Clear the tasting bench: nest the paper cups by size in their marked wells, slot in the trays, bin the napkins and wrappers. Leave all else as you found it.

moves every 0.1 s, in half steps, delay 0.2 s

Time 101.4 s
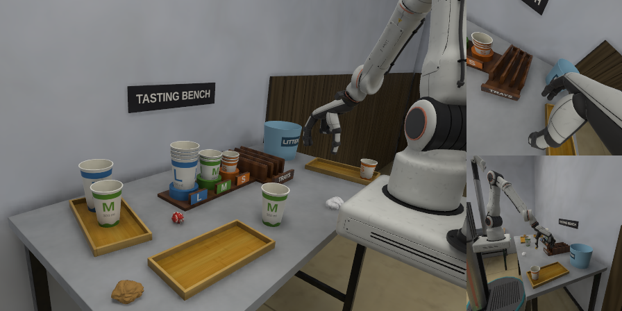C519 R597587547500600497447502584103t521504676i534629678m509629678r486557594l470555584e620452449

R611512518502516496500
R611510518503516497500
R609510517503516499500
R607512517501516498500
R599514515501514498500
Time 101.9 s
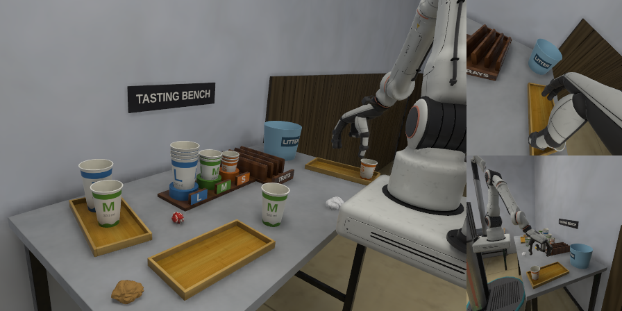C519 R627590552499600499460501591103t521504676i534629678m509629678r486557594l470555584e628454454

R574516512502510496500
R543518507502506496500
R517512501
hold
hold
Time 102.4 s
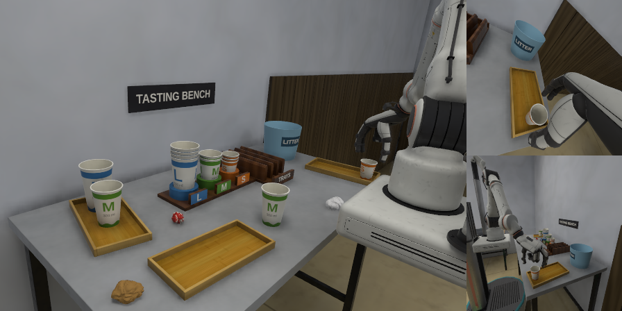C519 R646594556499600500468500595103t521504676i534629678m509629678r486557594l470555584e634457460

hold
hold
R498498499
R495498497
hold
hold
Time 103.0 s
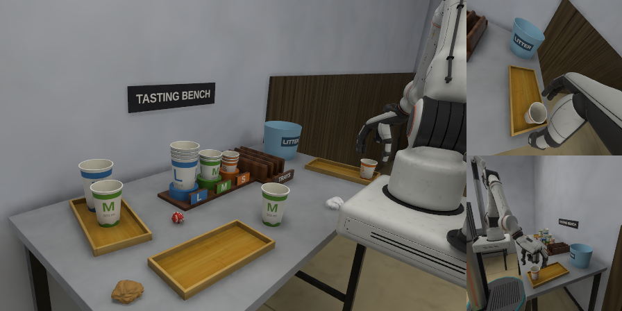C519 R647594556500600500468500595103t521504676i534629678m509629678r486557594l470555584e634457459

hold
R500516504t500507500i500493500m500494500
R500532509t500513500i500487500m500489500
R499538506t500513500i500486500m500488500
R499528502t500512500i500487500m500488500
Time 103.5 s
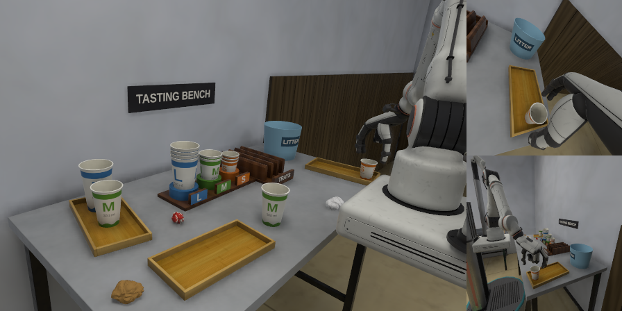C519 R646596556500600500468500595095t521508676i534624678m509625678r486557594l470555584e635458462

Rt500510500i500488500m500488500
R499502497t500509500i500490500m500488500
Rt500508500i500496500m500495500
Rt500498500i500501500m499500500
Rt501500500i499499500m500499500r500501498l500500499
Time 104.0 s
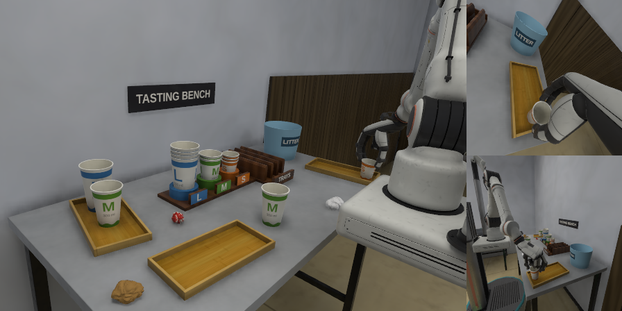C519 R646601557500600500468500595058t521525676i534604678m509606678r486557594l470555584e636460465

R501496498t501501500r500500496l500501497
R501484498t500503500i500497500m500497500r500500496l501500496
R495466497t500503500r500500496l501501496
R472448494500494500500t500504500i500497500m500497500r500501497
R447438491500488500500r499501497l500501498
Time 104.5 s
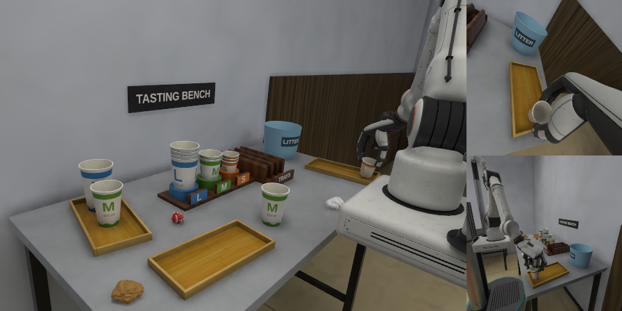C519 R646599557500600500468500595057t521525677i534603678m509605678r486557590l470556581e635458462

R425448485500486500500m500497499r499501498
R407462481499486502500t500504499
R397476479497486501500
R397482479497484501500
R397484479499484502500
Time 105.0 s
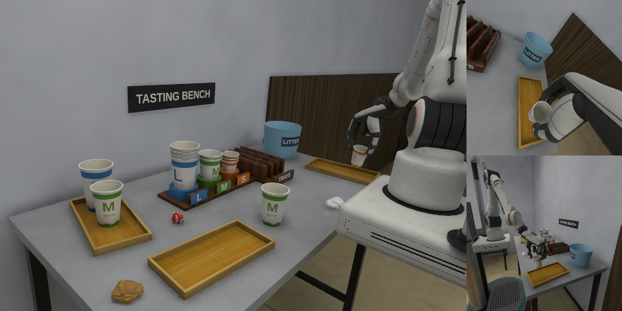C519 R628586554500600501459500591055t521526677i534602678m509603678r486558587l470557578e626453451

R397484481501486503500
R397486481499486502500
R399486480499484502500
R399484480501484503500
R397484479501486503500
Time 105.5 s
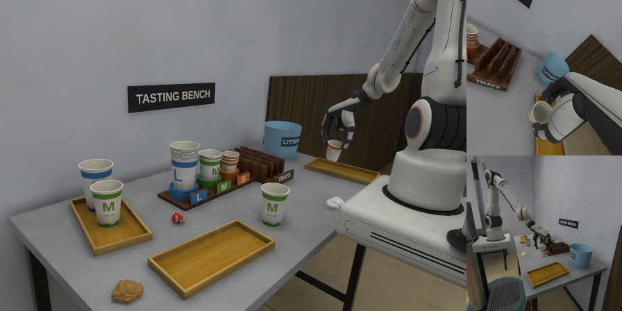C519 R598582548501600500445501584055t521526676i534602678m509603678r486558587l470557578e619451445

R397484479498486504500
R399484480498484504500
R398482482499484502500
R398484482501486503500
R398484482501486503500
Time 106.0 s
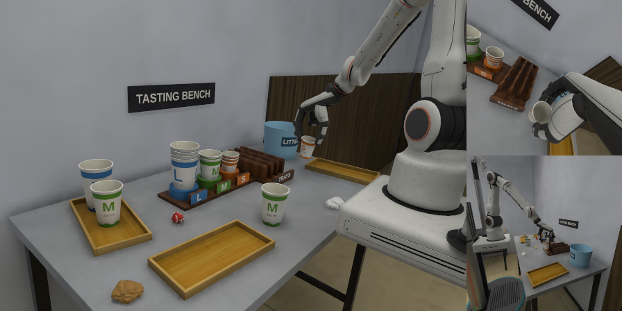C519 R573579543501600500435501576054t521527676i534602678m509603678r486558587l470557578e615450443

R399484480499486502500
R399482480499486502500
R399484480500484504500
R397484481500484504500
R397484481498486504500
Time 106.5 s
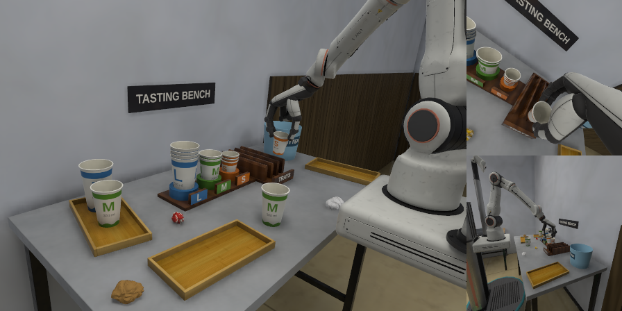C519 R546575538502600500425501567054t521527676i534602678m509603678r486558587l470557578e609451444

R397484481499486502500
R401484481501486503500
R403486481501486503500
R409492482500486504500
R433502487
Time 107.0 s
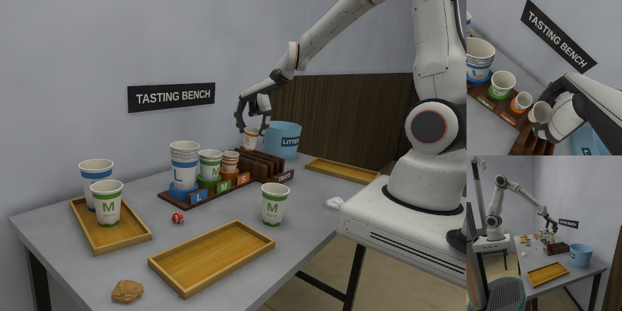C519 R516571532501600500416501555054t521527676i534601678m509603678r486558587l470557578e600454449

R464508492501496503500
R486506496
hold
hold
R503498499499500502500
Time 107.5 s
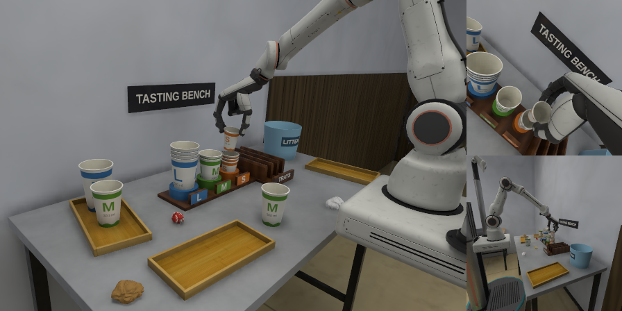C519 R505572530501600500414500551054t521527676i534601678m509603678r486558587l470557578e595456451

hold
hold
Rt500503500i500498500m500499500
hold
R504498500
R504496500t500504500i500498500m500498500
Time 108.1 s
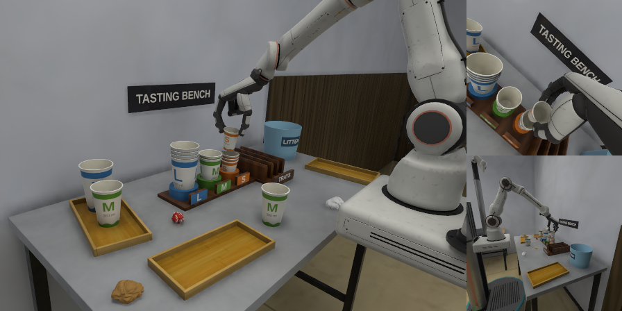C519 R505572530500600500414500550053t521527676i534601678m509603678r486558587l470557578e596456451

R504496500
hold
hold
hold
R500508500495500496500t500503500
R499520502491500491500
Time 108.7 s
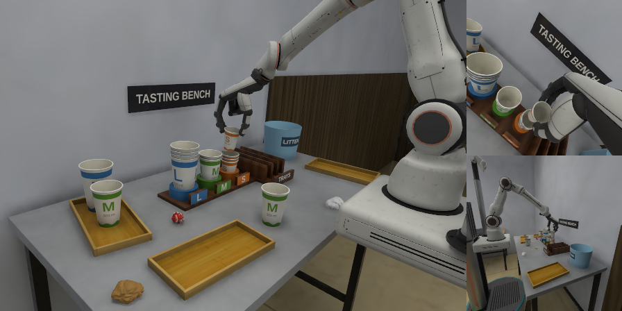C519 R506572530500600500414500551052t521528677i534601678m509602678r486558587l470557578e596456451

R498536504487500485500t500502500r500500501l501500501
R498546504484500482500l501499501
R499552502488500488500r500500502l501499502
R500550500t500501500m500499500r500500502
R503538497i500499500r500500502l500500502
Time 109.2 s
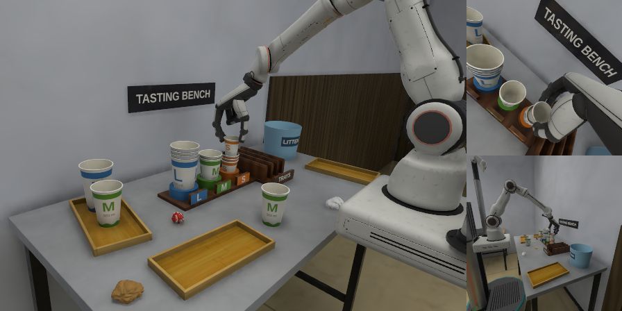C519 R506583530512599488415516550052t521527677i534600678m509602678r486558588l470556579e588462460

R503526497502500501500
R503512499r500500501l500500502
Rr500500501
Rt500502500i500502500m500501500r500500501
Ri500499500m500498500r500500501
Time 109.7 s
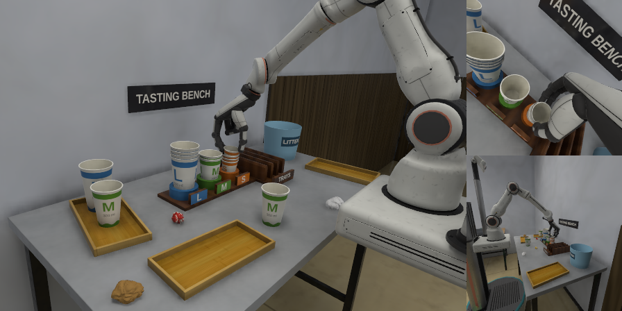C519 R506589530512599489415516550052t521528677i534600678m509602678r486557591l469556582e586463462

R501500498m500499500
R501502498t500493501i500507501m500507501r500500501l501499501
R503504499t500479500i500524501m500520501r500500502
R503502499t500471500i500533500m500530501l500499502
R503496499t500477499i500526499m500524501l500500501
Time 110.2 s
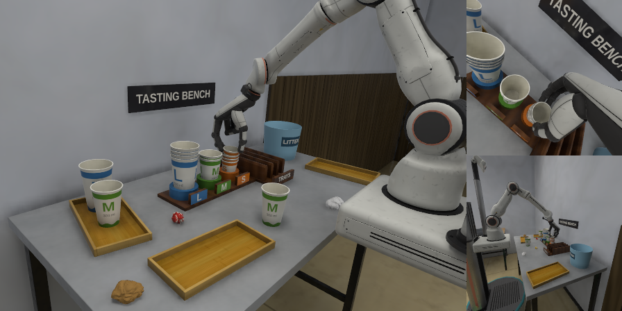C519 R506589530512599489415516550069t521520678i534611680m509609678r486557592l470555583e586463462

R501480498m500521498r500500501
R502458496500496500500m500508498
R506434487502482501500i500501499m500502499
R514422475503470503500
R525436450502464505500
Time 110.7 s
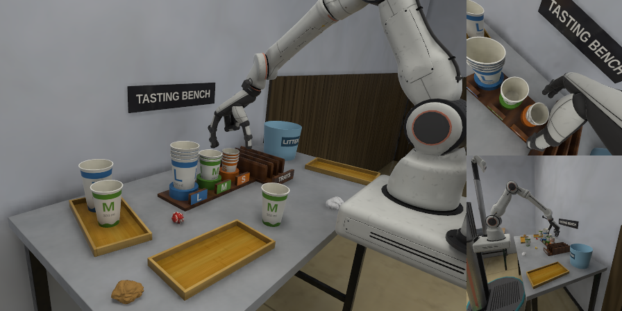C519 R506582529513599490412516545119t521497677i534636678m509638677r486557594l470555585e589461459

R535462424500462504500
R541488411500462504500
R543504407500462504500
R545514408498462504500
R545518408498462504500
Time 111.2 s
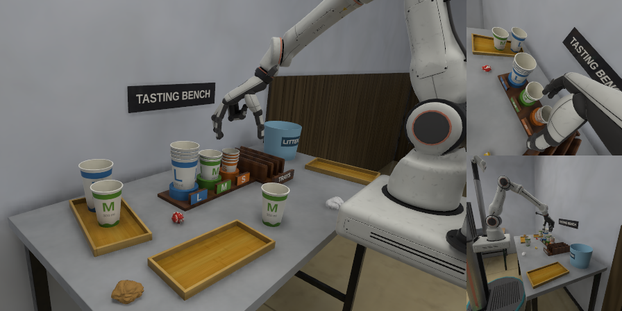C519 R515573510510600498401510512119t521497677i534637678m509637678r486557594l470555585e600453447

R545518408497462505500
R546518406496462505500
R544518410497462503500
R544520410497462503500
R545520408496462505500
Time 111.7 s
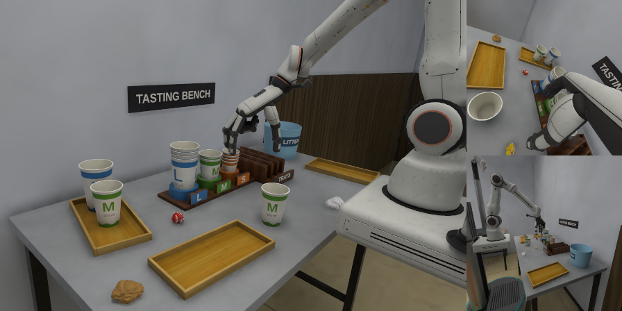C519 R526578487505600502403506477119t521497677i534637678m509637678r486557594l470555585e608450437

R544520410496462505500
R541522411494462504500
R539524417495464502500
R530522441495474502500
R519520465496486500500
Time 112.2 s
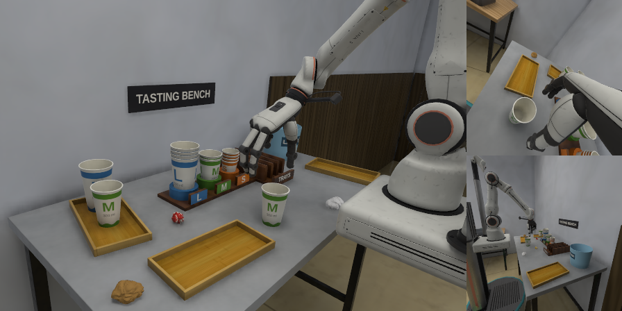C519 R537583463500600502417501445119t521497677i534637678m509637678r486557594l470555585e613449431

R509514485
hold
hold
hold
hold
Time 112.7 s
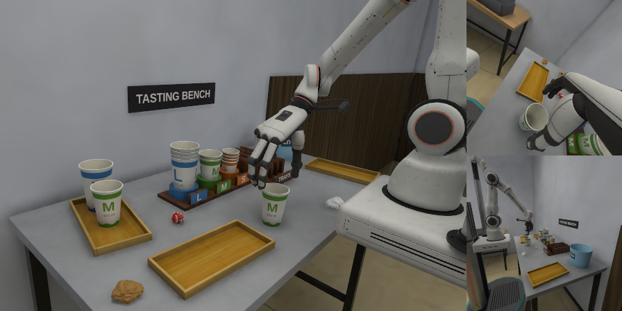C519 R539586458500600500420500439119t521497677i534637678m509637678r486557594l470555585e613449431

hold
R500500500
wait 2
R502500501
hold
R502502501t500502500i500496500m500497500
R504516502t500508500i500490500m500491500
R505530503t500511500i500487500m500488500
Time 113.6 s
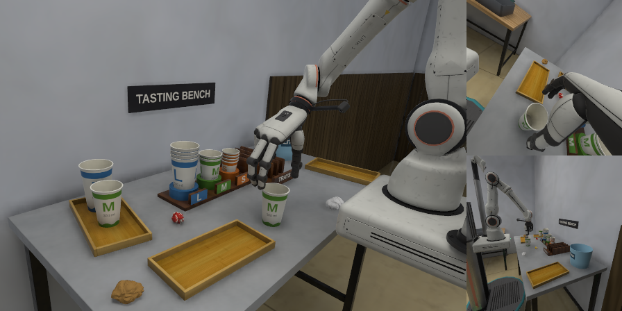C519 R539587458500600500420500440117t521497677i534636678m509636678r486557594l470555585e612449432

R504536502t500511500i500487500m500488500
R502528501t500511500i500487500m500488500
R501516498t500510500i500487500m500488500
Rt500510500i500495500m500490500
Rt500508500i500496500m500495500
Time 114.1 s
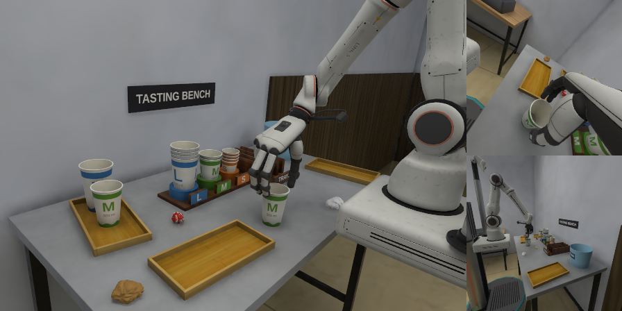C519 R539594459500600500420500439079t522514677i534614678m509616678r486557594l470555585e607450437

R502498501t500499500i500499500m500501500
Rt500500499i499497500m500499500r500500497l501501498
R502496501t500501500r500500496l501500496
R502482501t500504500i500497500m500497500r500500496l501500496
R498462504500502500500r500501496l500501497
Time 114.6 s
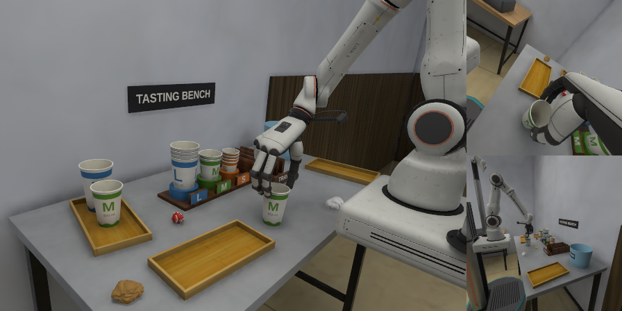C519 R539594459500600500420500440074t522516676i533611678m509613678r486557591l470556582e607450437

R483440518500512500500t500504500m500497500l500501498
R466426535500524500500t500504500r499501497l500501498
R450428552500528500500i500498500
R439436564500528500500
R431446572500528500500
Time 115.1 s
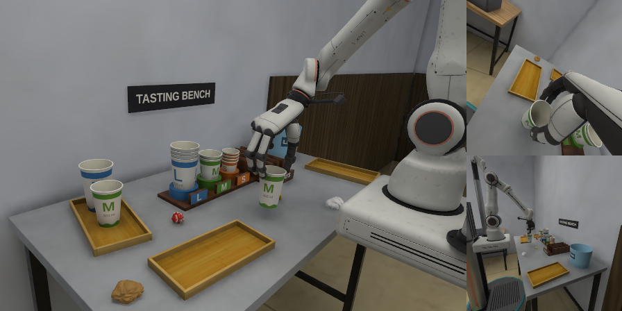C519 R532579465500600500412500452072t521517677i534610678m509612678r486558586l469557578e614449430

R431452572500528500500
R431454572502530501500
R433454573502530501500t500505500i500497500
R431452572501528503500
R431452574503528503500
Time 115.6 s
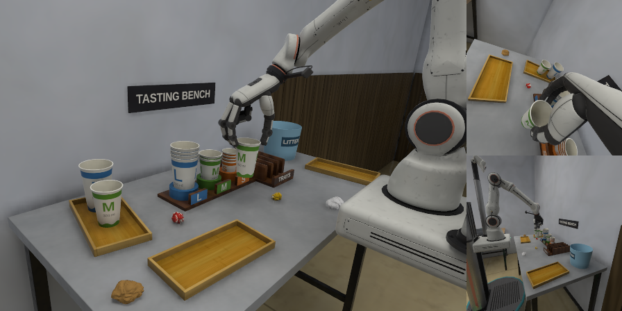C519 R514565485501600499403501477071t521517677i534609678m509611678r486558586l469557578e608450436

R431456574504530502500
R431458574504530502500
R431472574504528502500
R437488565503526503500
R458512542503518503500
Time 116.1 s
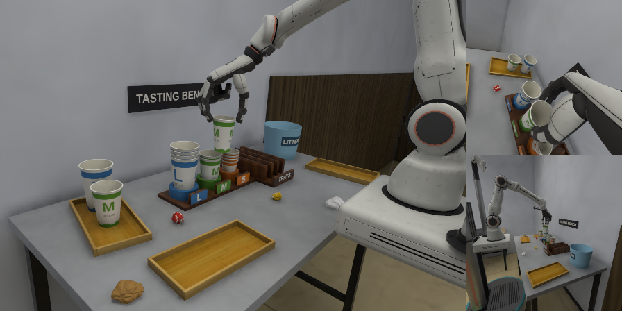C519 R493554507501600499400501507070t521518677i534609678m509611678r486558586l469557578e598453444

R485528517503510503500
R502522501
hold
R503500499
Rt501504499i499497499m500497499
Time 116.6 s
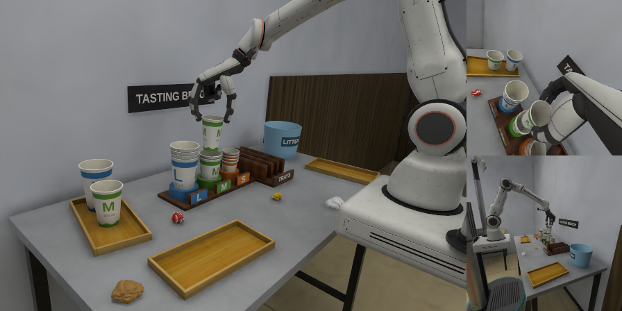C519 R489558510500600499401500514070t521518677i534608678m509611678r486558586l469557578e593455448

hold
hold
hold
R505496498
hold
hold
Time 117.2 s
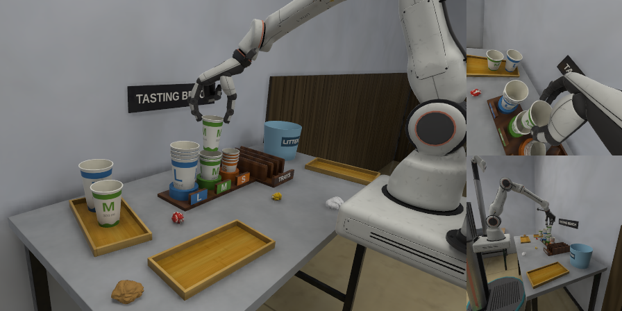C519 R488558511500600500401500513068t522519676i533608677m509610678r486558586l469557578e594455448

hold
R498516499501500498500
R498538499500500496500
R499566497500500496500
R499580497500500496500
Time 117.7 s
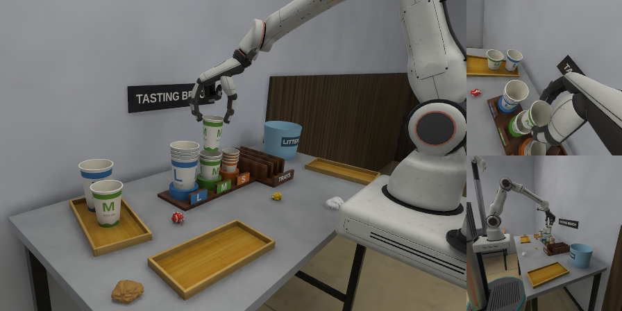C519 R488561510501600500401501513068t522519676i533607677m509609678r486558586l469557578e592456449

R501580498
R503568499
R503550497
R503530499
R503514499
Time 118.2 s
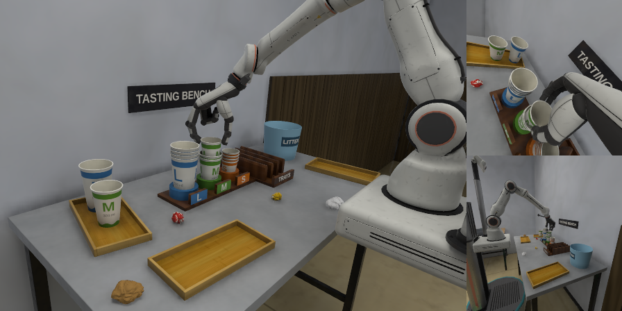C519 R488580510504600499401504513068t522519676i533607677m509609678r486558586l469557578e585461455

Rt499504500i500498500
hold
hold
hold
R502500501t500503500
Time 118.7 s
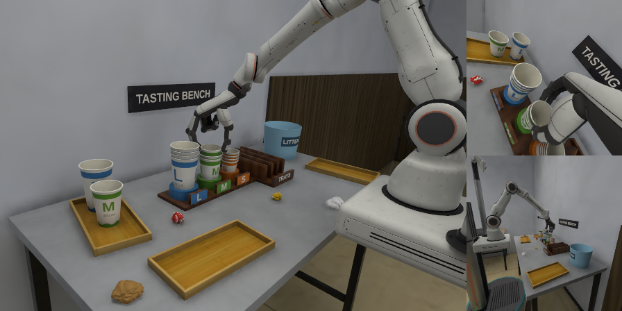C519 R488583510503600500401503513067t521520676i533607678m509609677r486558586l469557578e584461455

R502502501t500501500i500499500m500499500
R503500499t500499500i500501500m500501500
R501492498t500499500i500502500m500502500
R501476498t500498500i500503500m500503500
R501458498t500497500i500503500m500503500
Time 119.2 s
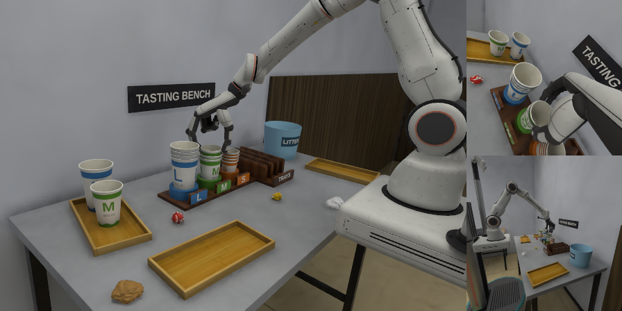C519 R488583510503600500401503513070t521518676i534609678m509611678r486558586l469557578e584461455

R493432490500498500500t500494500i500507500m500506500r500500501l500500501
R480416477500496500500t500490500i500513500m500511500r500500503l500500502
R460428453500494500500t501487500i500517500m500515500r500498504l500500502
R443456434500492500500t501485500i500517500m500517500r500498504l500500502
R432480422499492502500t501489500i500513500m500513500r500500503l501500502
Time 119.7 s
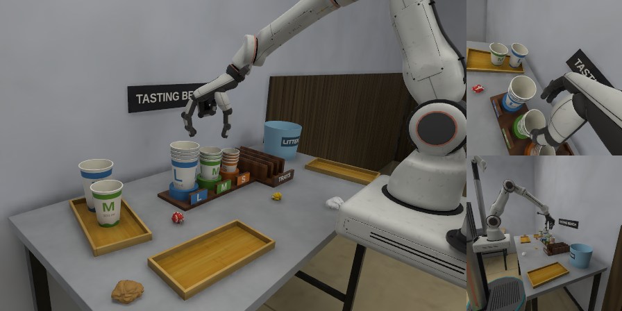C519 R482566503503600500401503510100t521505676i534627678m509626678r486557590l469557580e588458449

R430494419499494502500t500494500r500500503l501500502
R430502417499494502500r500501502l501500502
R430504417499494502500l500499502
R429504416501494503500
R428506418500494504500r500500501l501499501
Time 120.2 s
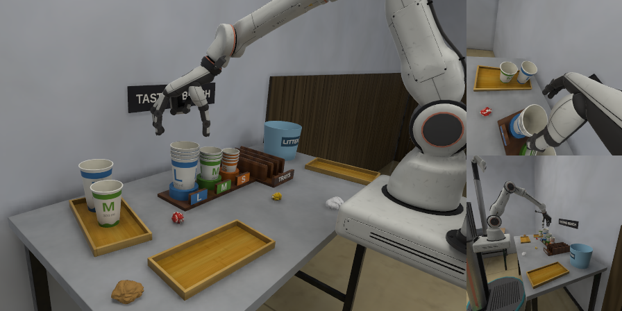C519 R464565483503600500400503505119t521496676i534636678m509636678r486557593l469557583e580460444

R428506418498492504500l501499501
R430506419498492504500
R430506419498494504500
R431508420500494504500
R433516421500494504500
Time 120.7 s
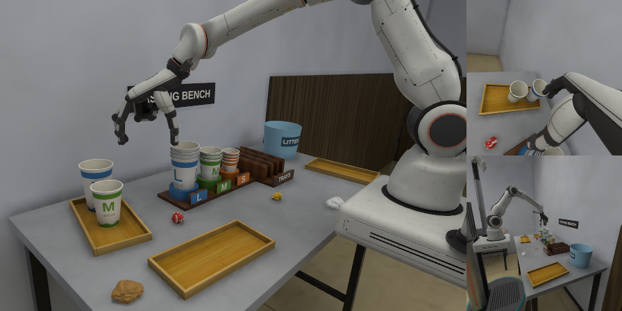C519 R444567461502600500400502498119t521496676i534636678m509636678r486557594l470555585e568466440

R434528423498494504500
R447554438498494504500
R465572457498494504500
R483566479
R497544497500498504500
